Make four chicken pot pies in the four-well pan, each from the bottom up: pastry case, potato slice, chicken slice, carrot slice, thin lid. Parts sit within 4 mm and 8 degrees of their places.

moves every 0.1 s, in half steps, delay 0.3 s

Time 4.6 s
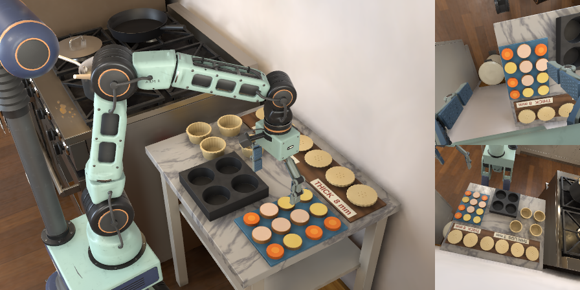C539 R528724479500600500444500583138e444633467

hold
B500501500
B502505500
B504510500
B506514500
B507518500
B508523500
B510526500
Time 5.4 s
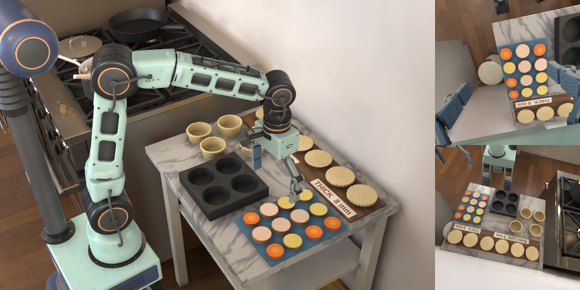C539 R527724481500600500444500583138e443633470

B511529500
B512532500
B513534500
B514535500
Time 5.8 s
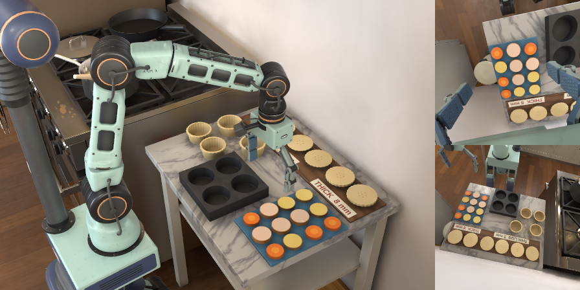C539 R525724491500600500444500583138e441633480

B514536500
B514537500
B514536500
B513535500
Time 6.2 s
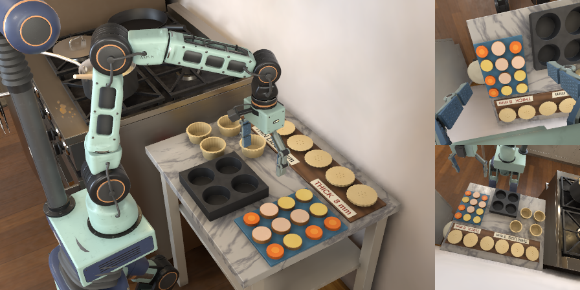C539 R521724509500600500444500583138e437633500

B512533500
B512531500
B511528500
B510525500
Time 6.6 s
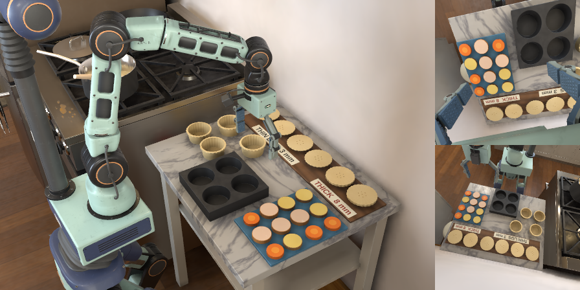C539 R518724524500600500444500583138e434633512

B508522500
B507518500
B505514500
B504509500
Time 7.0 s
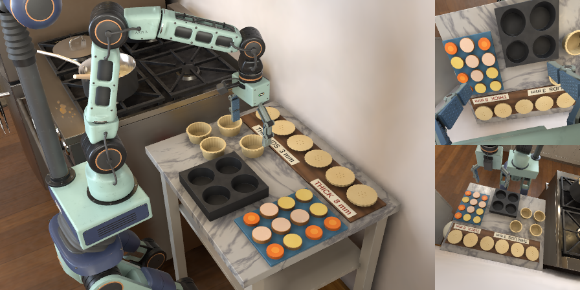C539 R515724537500600500444500583138e431633525

hold
hold
hold
hold
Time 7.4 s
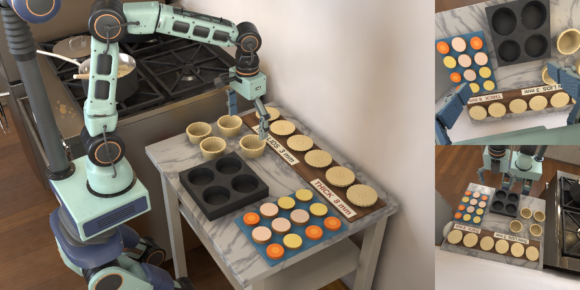C539 R513724544500600500444500583138e429633532

hold
hold
R502504506500498500460
R502510514500494500460
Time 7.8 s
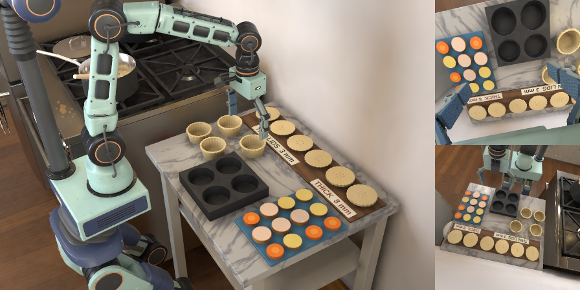C539 R513724544500600500444500583138e429633532

R502524531500488500460
R503538549500482500460
R506554569500474500460
R507564581502470499460
R509570587502466499460
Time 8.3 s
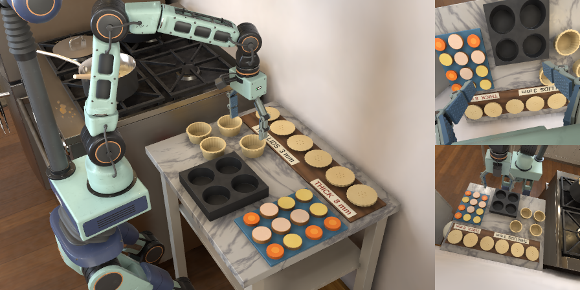C539 R514728549500600500439500579114e432634534

R509570587499466498463
R507570587499468498500
R507568587502468499500
R509568585502468499500
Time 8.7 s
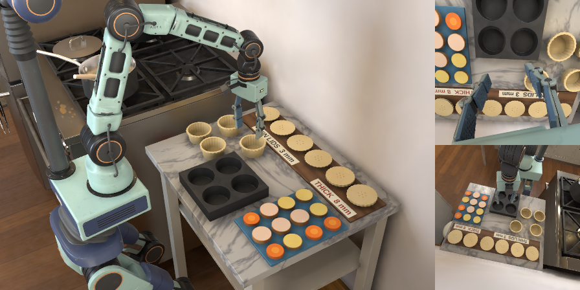C539 R515742566499600500422500562056e441638542

R508568583502468499500
R507564573502472499500
R505554557501476498500
R503538534501486498500
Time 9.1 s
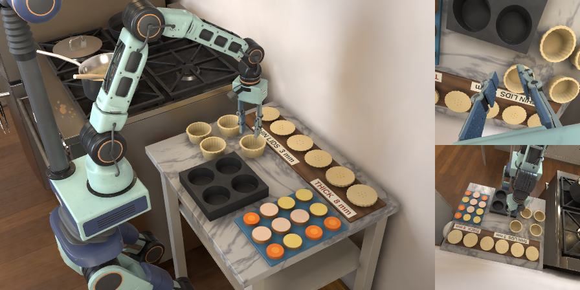C539 R517756583500600500410500544041e449643550

R501522518502494499500
R502510508
hold
hold
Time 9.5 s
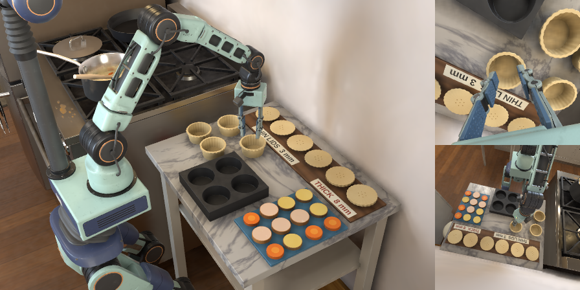C539 R518768596500600500404500527041e457650558

hold
R504510499
R508522500
R508530500
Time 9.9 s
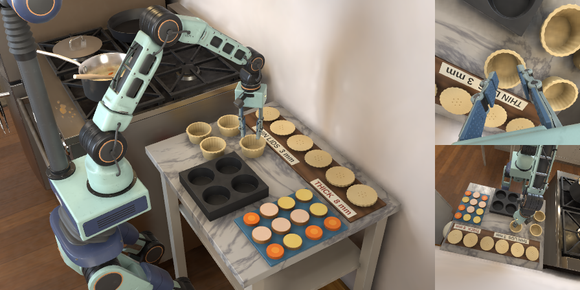C539 R518769597500600500404500527041e457650558

R504534501
R502532499
R499526498
R500516500
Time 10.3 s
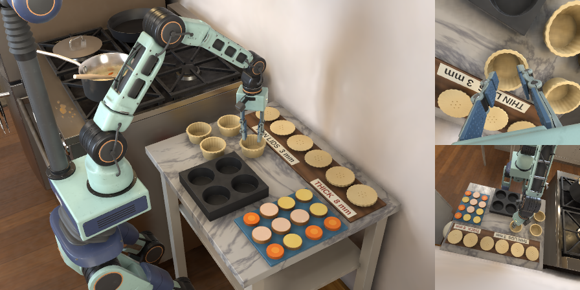C539 R520773597500600500404500527041e459652559

R500510500500498500516
R500506500
hold
hold
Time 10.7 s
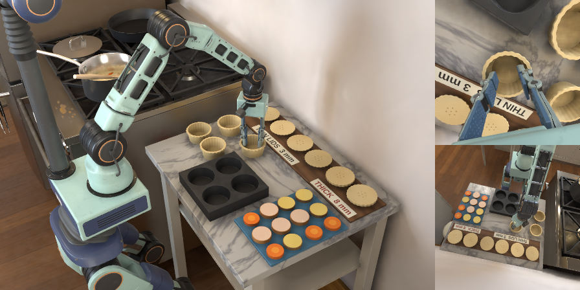C539 R520779597500600500404500527041e461655561

hold
hold
R500486500
R499470496
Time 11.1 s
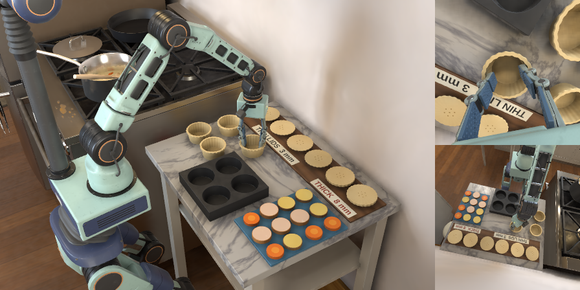C539 R520780597500600500403500526055e462655561

R493450483
R485436469
R476444449
R467464430
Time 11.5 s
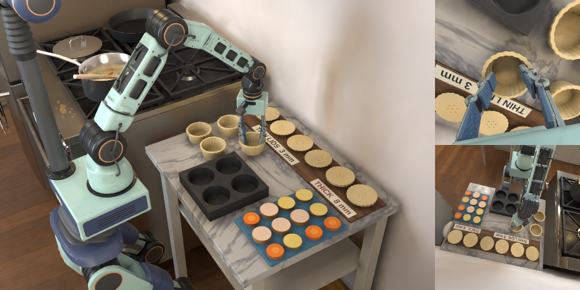C539 R519775596500600500403500526055e460653560

R459484416
R453494405
R453498403498502501500
R453500403
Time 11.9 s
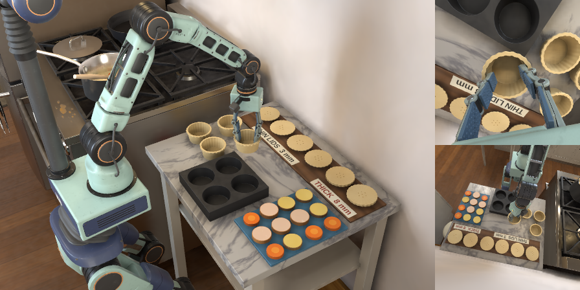C539 R513765583500600501403500526055e452645551

R453500405
R455500404
R455498402
R453498405
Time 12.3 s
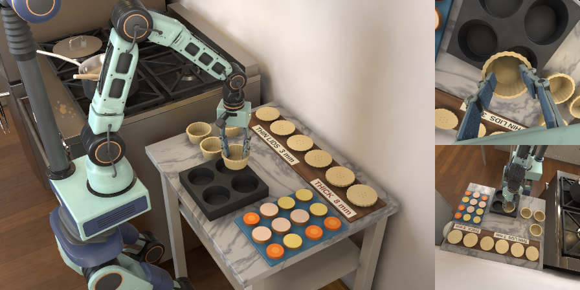C539 R503765562501600500404500527055e442638540

R459500418
R468500434
R479500454
R488500472
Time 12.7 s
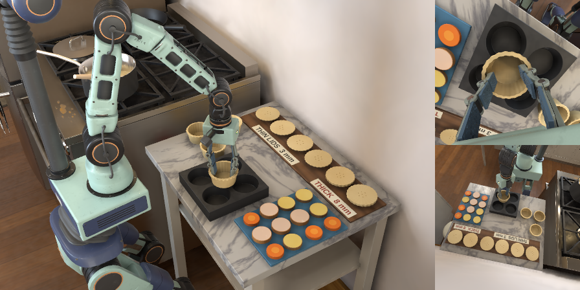C539 R493764541500600501404500527055e432634532

R494500487
hold
hold
hold
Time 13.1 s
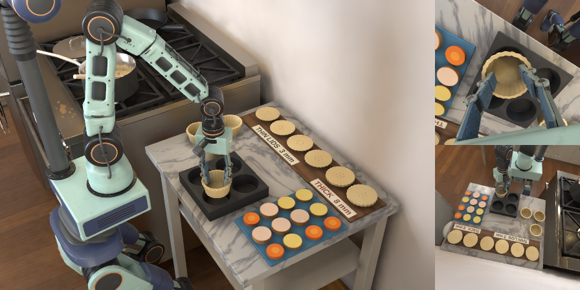C539 R488765532500600500404500527055e427632529

R498514501
R496532499
R496542499
R498544499
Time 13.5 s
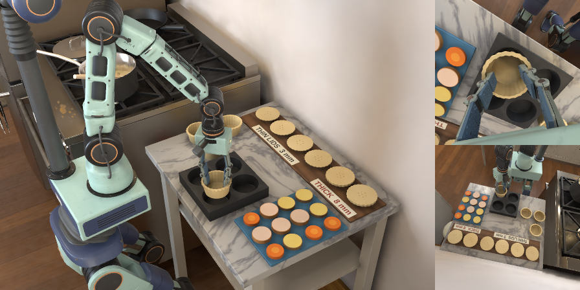C539 R488765532500600500404500527055e427632529

R500540500
R500532500
R500520500
R499512498
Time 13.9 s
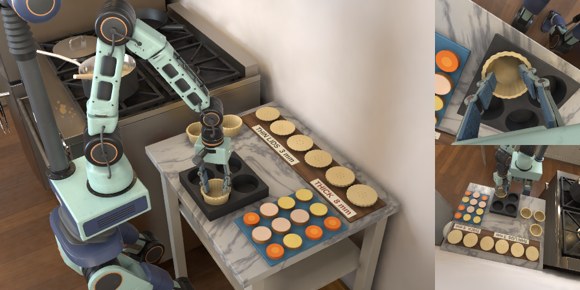C539 R488775532500600500404500527055e436635531

R499506498
hold
hold
R500500500500500500490
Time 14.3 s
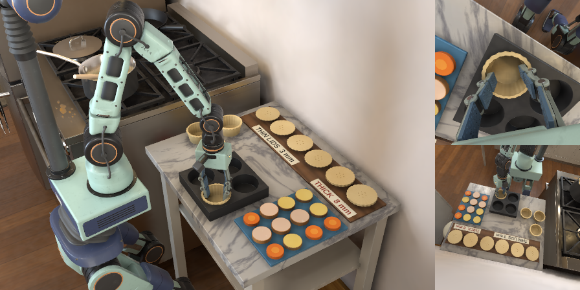C539 R488779532500600500404500527055e439636531

R500500500500500500490
R500500500500500500490
R500500500500500500494
hold
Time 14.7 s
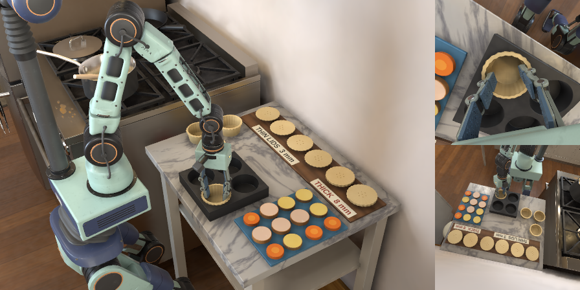C539 R488778532500600500404500527049e439636531

hold
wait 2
R500488500
R500474500
R500460500
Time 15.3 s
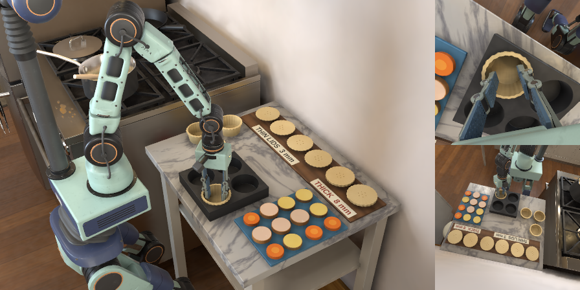C539 R488778532500600500404500527040e439636531

R501454502
R501468504
R500488508
R502498524
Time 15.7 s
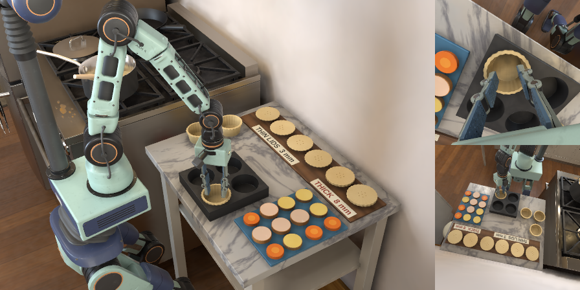C539 R488773532500600500404500527040e434634530

R506500544
R508500566
R509500587
R511500601
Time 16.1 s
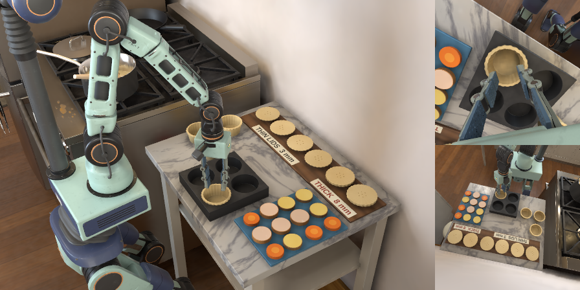C539 R488769535500600500404500527040e431633531

R512502605
R512500606
R512500606
R511500609
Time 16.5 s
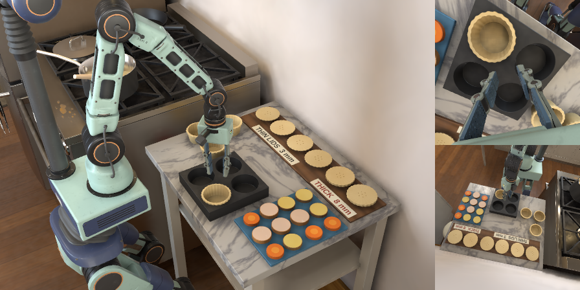C539 R490769555500600499404500527040e435635537

R512500606
R512500606
R512502606e521524554
R512502606
